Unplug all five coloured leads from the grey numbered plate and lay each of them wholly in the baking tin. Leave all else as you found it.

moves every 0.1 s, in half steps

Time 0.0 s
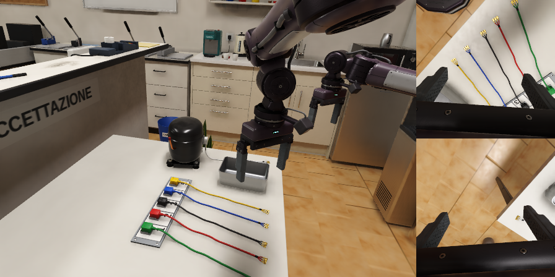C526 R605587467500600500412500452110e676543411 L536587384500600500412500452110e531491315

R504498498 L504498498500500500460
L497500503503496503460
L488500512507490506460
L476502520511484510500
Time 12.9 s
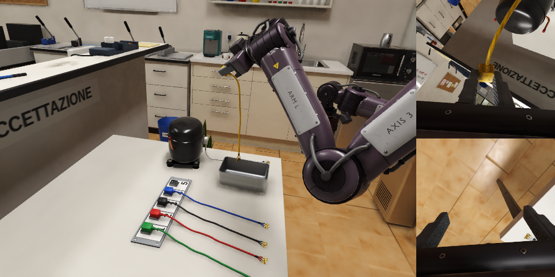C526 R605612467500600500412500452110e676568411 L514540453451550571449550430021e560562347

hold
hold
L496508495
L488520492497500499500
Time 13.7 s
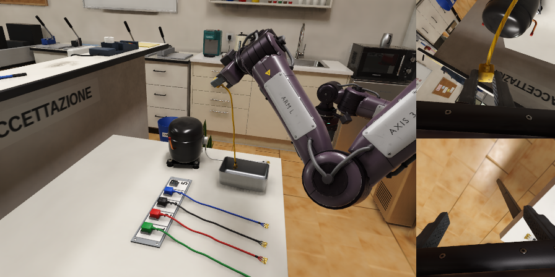C526 R605612467500600500412500452110e676568411 L508550451452555568450546427021e558561342

L499562487490496498500
L510568489492496497500
L516572491491496495500
L518576492490494493500e495496480
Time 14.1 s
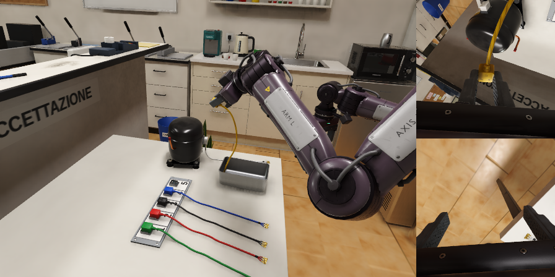C526 R605612467500600500412500452110e676568411 L509566448451561562454542422021e558561335

L522580495489490490500e496496491
L523582498487488491500
L525582502487486491500
L523580503487482491500
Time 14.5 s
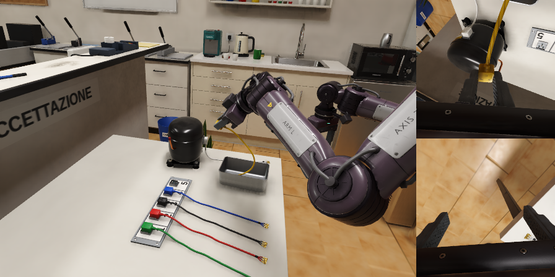C526 R605612467500600500412500452110e676568411 L513585448451571551464537415021e558561334

L523576507487480491500
L522570510487478491500
L523566512490476493500
L524562513495472494500
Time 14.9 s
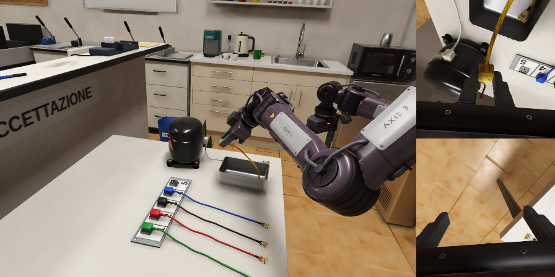C526 R605612467500600500412500452110e676568411 L517599450450578538480532407021e558561341

L523558512499470494500
L524556513501470493500
L522552510502470495500
L521548508505474496500
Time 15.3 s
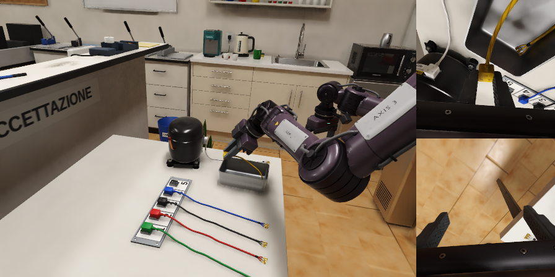C526 R605612467500600500412500452110e676568411 L522614453446581523506532405021e560561350

L519546507505478496500
L518544505504480494500
L519542503504482494500e515502528
L519538503505484496500
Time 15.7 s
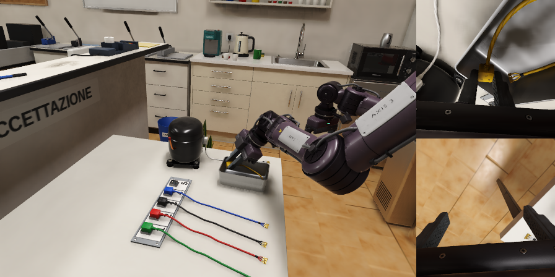C526 R605612467500600500412500452110e676568411 L525625455446582517522534409021e563562357

L514530502505486498500
L511522500504490498511
L506510499502496499500
hold
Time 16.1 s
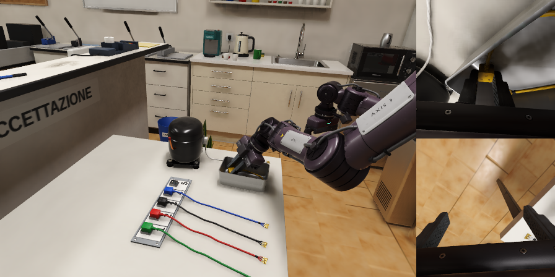C526 R605612467500600500412500452110e676568411 L527630455446583515530536412023e565562359

hold
hold
hold
hold
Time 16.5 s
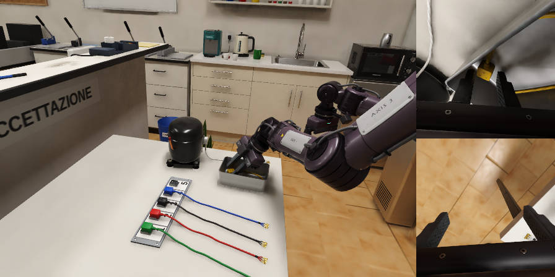C526 R605612467500600500412500452110e676568411 L527630455446583516530536412032e565562359

hold
hold
hold
hold
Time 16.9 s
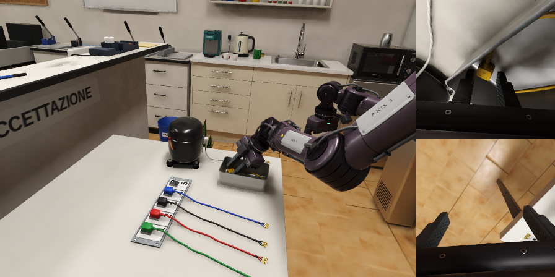C526 R605612467500600500412500452110e676568411 L527630455446583516530536412032e565562359

hold
hold
hold
hold
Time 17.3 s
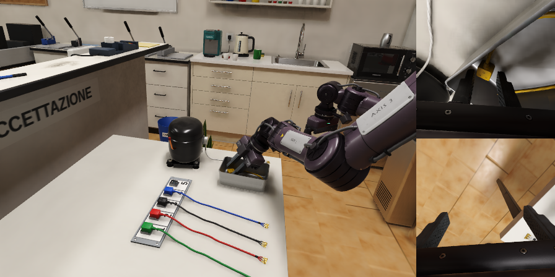C526 R605612467500600500412500452110e676568411 L527630455446583516530536411032e565562359

hold
L501480497
L498462496497504499500
L491444491493510499500
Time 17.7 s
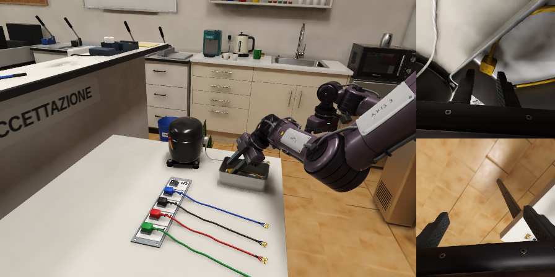C526 R605612467500600500412500452110e676568411 L527626455447583516529535411032e564562358

L479436483489514500500
L459448472487518499500
L440472459485522500508
L426492448483522501500
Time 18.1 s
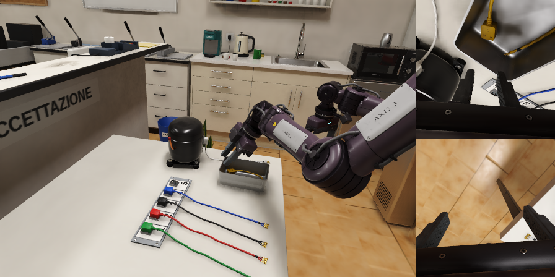C526 R605612467500600500412500452110e676568411 L518616449449585515516526405032e562562352

L415504444485522500500
L412510441484522498500
L413510438484522498500e479488483
L414508440485524500500
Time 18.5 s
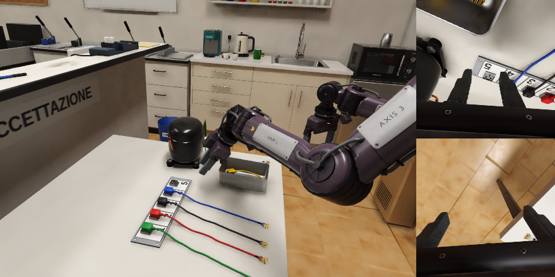C526 R605612467500600500412500452110e676568411 L501618438452587513501515401040e559561346

L415510442485522500500
L422514448485520500500
L432518456487518499500
L450528472491512500500
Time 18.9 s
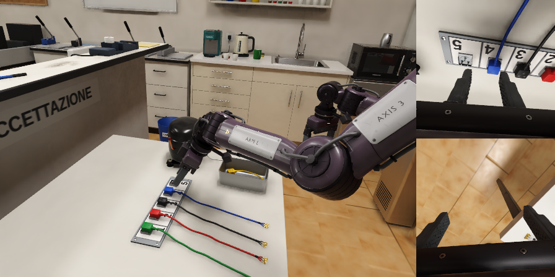C526 R605612467500600500412500452110e676568411 L481622425454588510483502401040e553557344

L468536488496506500500
L480534496498504501500
L491524500
L497510499
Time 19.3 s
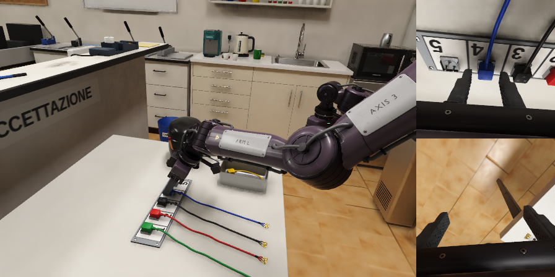C526 R605612467500600500412500452110e676568411 L475630424455589510479500402040e551555348

L502502499
hold
L504496498
hold
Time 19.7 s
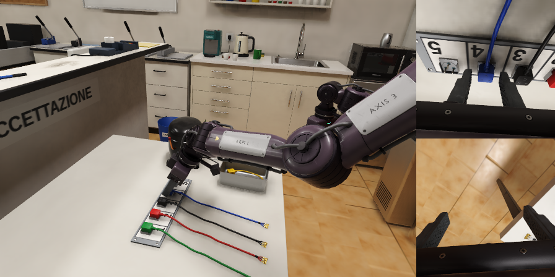C526 R605612467500600500412500452110e676568411 L475631424454588510479500402040e551555349

hold
hold
hold
hold
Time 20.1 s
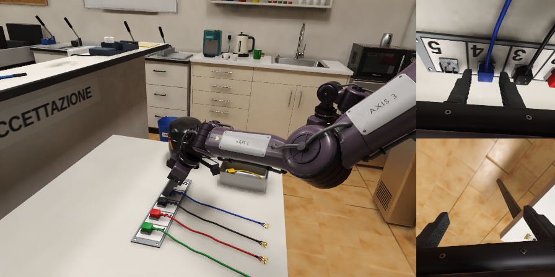C526 R605612467500600500412500452110e676568411 L475630424454588510480500402040e551555349

hold
hold
hold
hold
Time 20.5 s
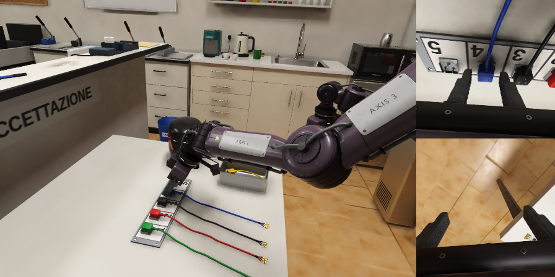C526 R605612467500600500412500452110e676568411 L475630424454588510480500402040e551555349

hold
L504496498498500501460
hold
hold
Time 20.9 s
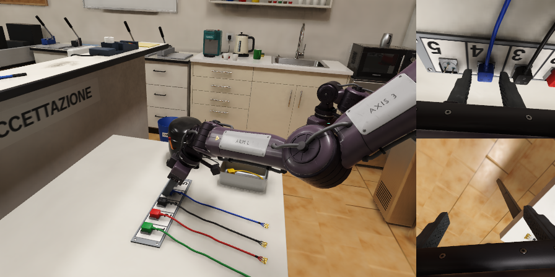C526 R605612467500600500412500452110e676568411 L475630423454588509480499402040e551555349

hold
hold
hold
hold
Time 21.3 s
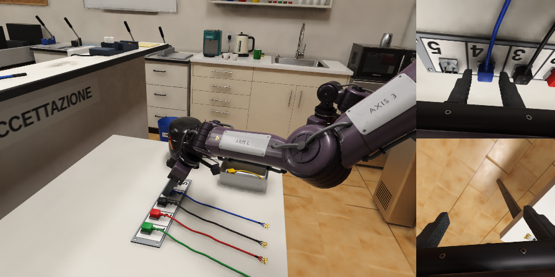C526 R605612467500600500412500452110e676568411 L475630423454588509480499402033e551555349

hold
L504496498
hold
L504494498
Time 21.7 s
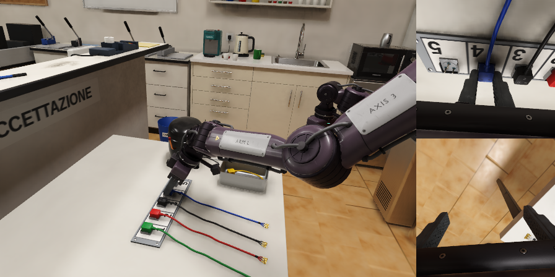C526 R605612467500600500412500452110e676568411 L475630424454588509480500402021e551555349

L504484498
L504472498
L504458498
L504440498502500504500
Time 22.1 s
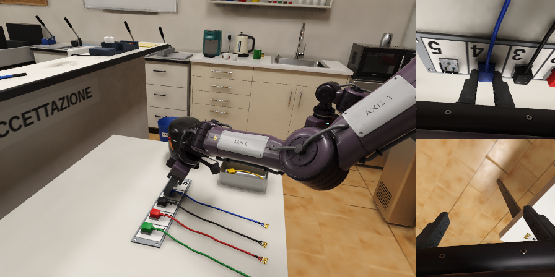C526 R604612468501600500412500452110e676568411 L475630424456589509479499402021e551555348

L512416497504500509500
L521404493504500514500e494498463
L535428484503500512500
L536426488504500514500
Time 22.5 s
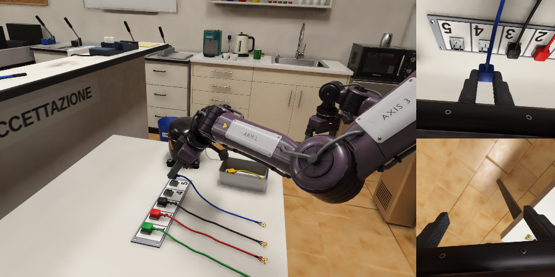C526 R606612467500600500412500452110e676568411 L479612422448585511479500402021e551556338

L541418488505500515500
L548408489506502517500
L551404490507502516500
L548406494511504515500
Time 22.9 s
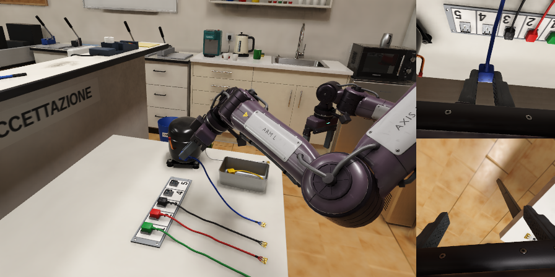C526 R604612468500600500412500452110e676568412 L487596420440578515478502402021e554557328

L539414500513506514500
L534422502514506511500
L529430507515508509500
L528436509514510507500e506500489
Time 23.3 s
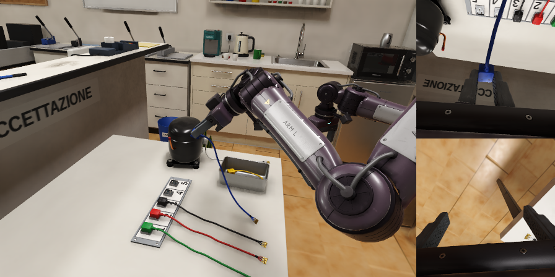C526 R605612467500600500412500452110e676568411 L496576420434570527472511405021e556558322

L529438511516510506500e506502495
L527438516518510505500
L522440525517510503500
L517438534517512503500
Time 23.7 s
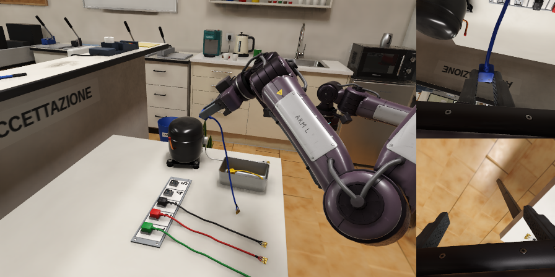C526 R605612467500600500412500452110e676568411 L501565423433564539465520408021e559560322

L511438550519512503500
L505434566520512500500
L502432573520514500500
L506436576522514499500
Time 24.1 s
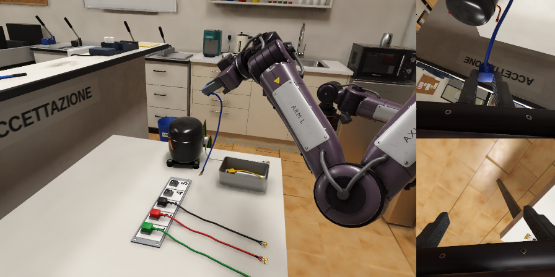C526 R605612467500600500412500452110e676568411 L502551436437557554457532416021e560562335

L516448570518512496500
L528458558515512495500
L540472541513512494500e512502541
L546486525509510491500e520508530
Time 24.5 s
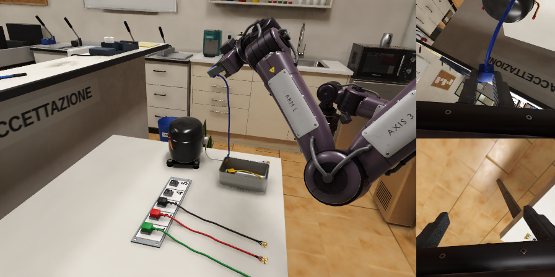C526 R605612467500600500412500452110e676568411 L507541451446550567450545426021e561563347

L544494511507508492500
L539498504506506493500
L524500500
hold
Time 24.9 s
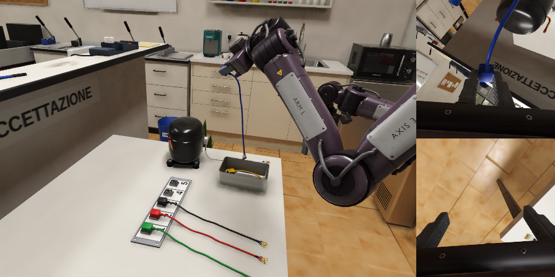C526 R605612467500600500412500452110e676568411 L514540453451550572449550430021e567565350

L502498499
hold
hold
hold
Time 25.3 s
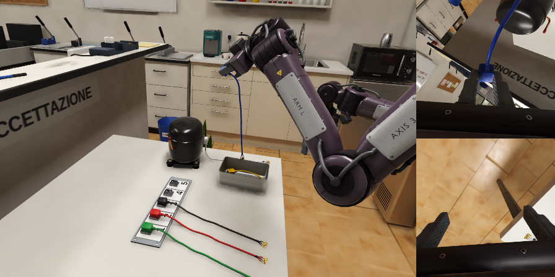C526 R605612467500600500412500452110e676568411 L514540453451550571449550430021e567565350

hold
hold
hold
hold
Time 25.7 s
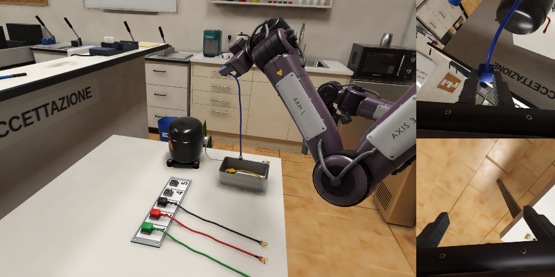C526 R605612467500600500412500452110e676568411 L514540453451550571449550430021e567565350

hold
hold
hold
hold
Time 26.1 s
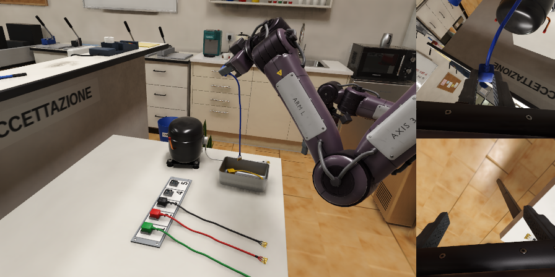C526 R605612467500600500412500452110e676568411 L514540453451550571449550430021e567565350

hold
hold
hold
hold
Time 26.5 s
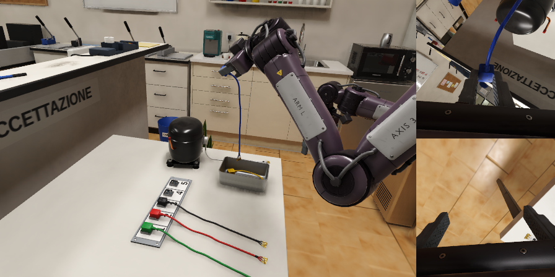C526 R605612467500600500412500452110e676568411 L514540453451550571449550430021e567565350

hold
hold
hold
hold
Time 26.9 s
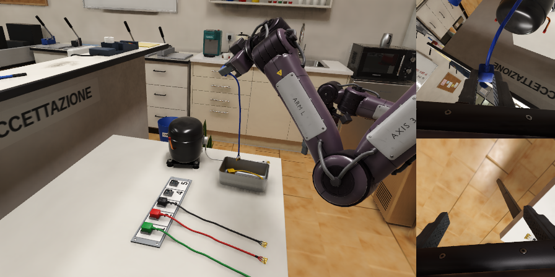C526 R605612467500600500412500452110e676568411 L514540453451550571449550430021e567565350

hold
hold
L496508495498500501500
L488520492496500500500
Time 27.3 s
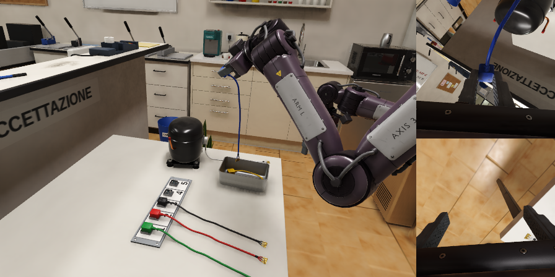C526 R605612467500600500412500452110e676568411 L513542453451551571449549429021e566565350

L480532489493500499500
L476540487491500500500
L478550486491498500500
L487556486490498498500
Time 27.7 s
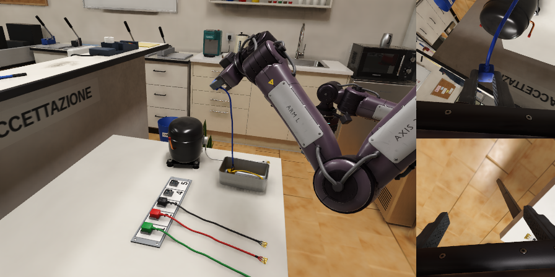C526 R605612467500600500412500452110e676568411 L508552450451556567450545426021e565565345

L499562487492498497500
L510568489492496497500
L517574490491494495500e490494463
L519578494490492492500e489494472
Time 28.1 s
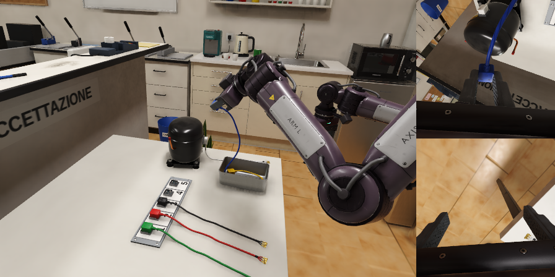C526 R605612467500600500412500452110e676568411 L509566449451561562454542422021e564565337

L522582495487490491500
L523582496487488491500
L524580500487486491500
L524580505487482491500
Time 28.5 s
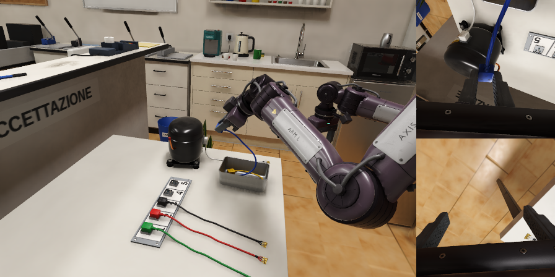C526 R605612467500600500412500452110e676568411 L513585448451571551464537414021e563564335

L523576507487480491500
L521572508487478491500
L523566507492476493500
L524560505495472494500
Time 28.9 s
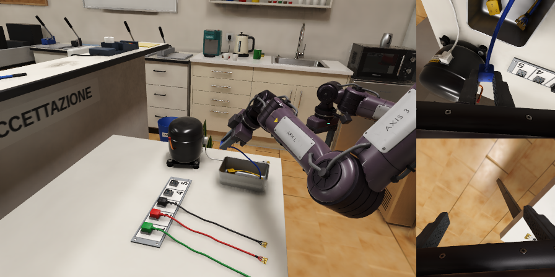C526 R605612467500600500412500452110e676568411 L518604450448579534485531406021e561563341

L525556502499470494500
L528552503502468495500
L528550498502470495500
L525546497502474495500
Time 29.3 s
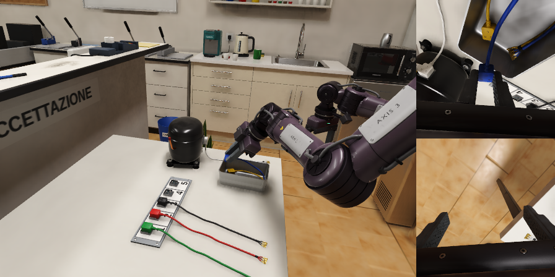C526 R605612467500600500412500452110e676568411 L523616450446581522509532406021e561562348

L525546493504478494500e509504520
L524542489506482495500
L521540488505484496500
L521536488505484496500
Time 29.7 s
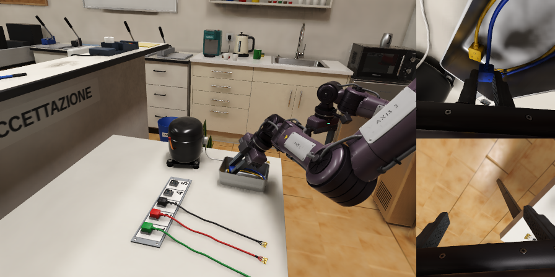C526 R605612467500600500412500452110e676568411 L528625449446582517524535409021e563564350

L518528492505486496500
L515522493503490497511
L509510496
L504500498500498500500
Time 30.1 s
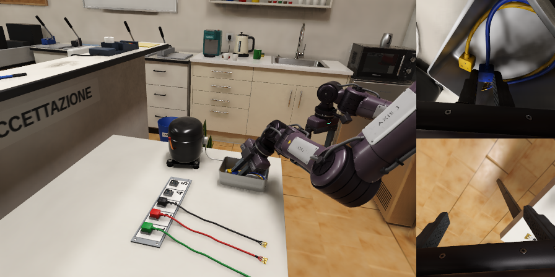C526 R605612467500600500412500452110e676568411 L530629448447583515530536412021e566565351

hold
hold
hold
hold
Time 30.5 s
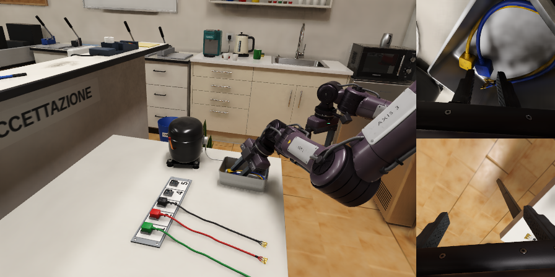C526 R605612467500600500412500452110e676568411 L530629448446583515530536412032e566565351

hold
hold
hold
hold
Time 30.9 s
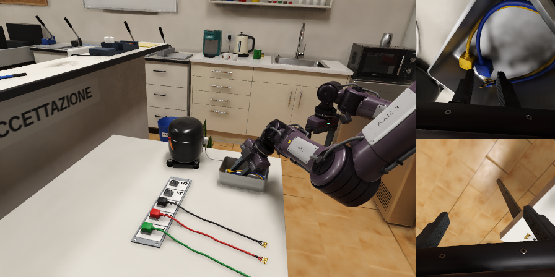C526 R605612467500600500412500452110e676568411 L530629448446583515530536412032e566565351

hold
hold
hold
hold
